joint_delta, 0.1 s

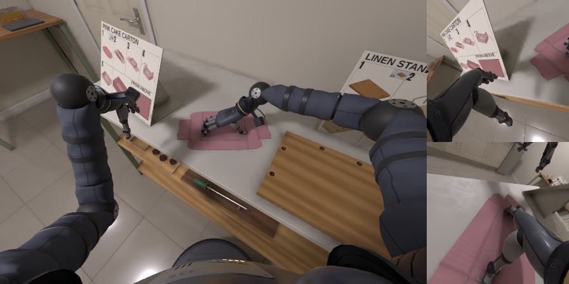R joints 80 35 -97 82 114 -50 -55, 550 -81 -5, 1 2 -100, 3 100 2, 96, tips 15 -37 105, 21 130 107, 4 130 108, -13 131 104, -31 125 83. L joints 33 12 -2 120 13 -114 9, 530 238 120, 0 0 -100, -100 0 0, 96, tips 15 12 123, 21 -106 124, 4 -106 125, -13 -107 122, -28 -104 102. Torso joints 693. Base. Head -4 53. Camera 123 -5 517, 61 -4 -79, -7 -100 0

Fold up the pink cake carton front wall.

R493496499513495501497500t500502501i500500500m500500501l500500500 L500500500498500501499500 B500500500
